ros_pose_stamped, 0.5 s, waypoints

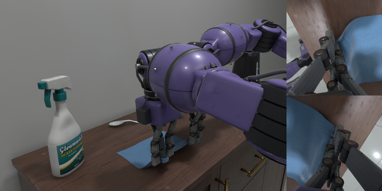R 498 282 57, -5 5 -100, -99 -15 4, 0. L 501 432 56, -7 -4 -100, 100 -5 -7, 0. Camera 124 871 419, 68 -67 -32, -71 -71 -2
right_pose: {position: {x: 0.4975, y: 0.2819, z: 0.0570}, orientation: {x: -0.759, y: 0.651, z: 0.034, w: 0.004}}
right_gripper: {position: 0.0000}
left_pose: {position: {x: 0.5007, y: 0.4316, z: 0.0564}, orientation: {x: -0.722, y: -0.690, z: 0.040, w: 0.008}}
left_gripper: {position: 0.0000}

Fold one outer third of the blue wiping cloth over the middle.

right_pose: {position: {x: 0.5399, y: 0.2820, z: 0.0570}, orientation: {x: -0.688, y: 0.709, z: 0.126, w: -0.093}}
left_pose: {position: {x: 0.5466, y: 0.4282, z: 0.0564}, orientation: {x: -0.705, y: -0.678, z: 0.161, w: 0.133}}
